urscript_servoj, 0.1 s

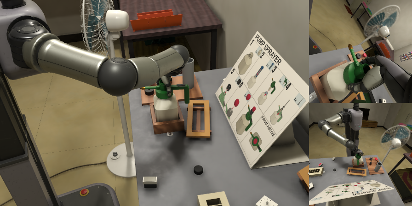R joints 82 55 80 96 -62 -54 -66, 462 -114 151, 1 -1 -100, -5 100 -1, 56, tips 11 7 105, 20 76 105, 5 75 105, -8 35 47. Torso joints 848. Base. Camera 131 -1023 796, 24 77 -59, 93 -35 -8
servoj([1.4297, 0.9677, 1.4043, 1.6747, -1.0827, -0.9511, -1.1601])
rq_move(78)
set_thumb([0.011, 0.007, 0.105])
set_index([0.020, 0.076, 0.105])
set_middle([0.005, 0.075, 0.105])
set_ring([-0.008, 0.035, 0.047])
set_torso([0.848])
set_base([0.000, 0.000, 0.0000])

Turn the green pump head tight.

servoj([1.4796, 1.0491, 1.3119, 1.8223, -1.2588, -0.7167, -0.7552])
rq_move(125)
set_thumb([0.014, 0.027, 0.102])
set_index([0.020, 0.068, 0.106])
set_middle([0.005, 0.064, 0.104])
set_ring([-0.008, 0.035, 0.048])
set_base([0.000, 0.000, 0.0001])
